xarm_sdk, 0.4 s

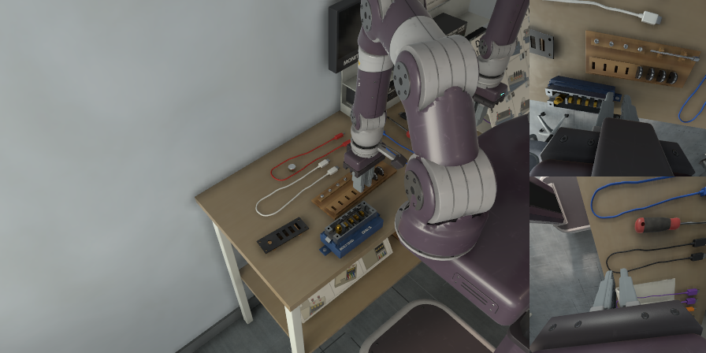R 298 -318 123, -1 1 -100, 100 0 -1, 12. L 348 51 96, 1 0 -100, 2 -100 0, 17. Base. Camera -156 618 940, 60 -34 -73, -59 -80 -11
right.set_servo_cartesian([298.0, -318.0, 123.3, -179.6, -0.3, 90.2])
right.set_gripper_position(111)
left.set_servo_cartesian([347.5, 51.0, 96.1, 180.0, -0.4, 1.1])
left.set_gripper_position(157)
base.move(0.0, 0.0, 0.0)

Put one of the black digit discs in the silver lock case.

right.set_servo_cartesian([298.3, -318.4, 123.0, -179.6, -0.3, 90.2])
left.set_servo_cartesian([387.5, 11.0, 84.8, 179.8, -0.4, 2.1])
